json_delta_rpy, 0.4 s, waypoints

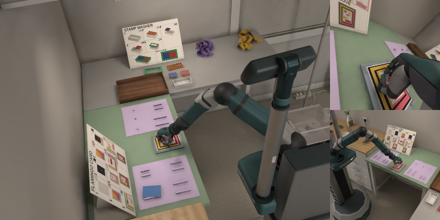R 510 467 11, -5 10 -99, 81 59 2, 6, tips 18 32 107, 18 62 108, 7 43 74. Base. Camera -705 620 1360, 74 -11 -67, -22 -97 -9

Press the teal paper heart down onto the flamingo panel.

{"arm": {"position": {"x": 2.9, "y": 3.6, "z": -0.2}, "rotation": {"roll": 0.1, "pitch": 0.1, "yaw": 0.1}, "grip": 0.07, "thumb": {"thumb_x": -1.0, "thumb_y": -0.8, "thumb_z": -0.2}, "index": {"index_x": 0.4, "index_y": -0.4, "index_z": 0.0}}, "base": {"forward": 0.1, "left": 0.0, "turn_left": 0.0}}
